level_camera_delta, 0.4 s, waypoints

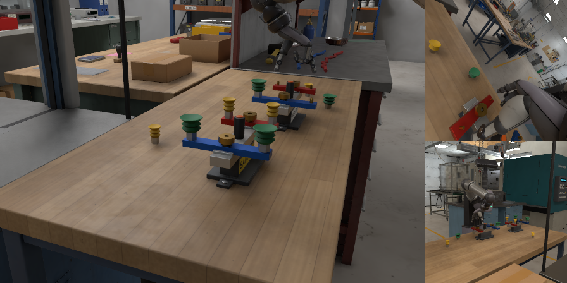R 227 196 1038, 0 100 0, 99 0 -15, 59, tips 12 -10 103, 13 88 104, 5 36 62, -8 34 55. Base. Camera 1204, 1 37 93, 100 -2 0

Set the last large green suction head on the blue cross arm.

R519496505499426499499t500500500i500501500m500500500r500500500 B500500500
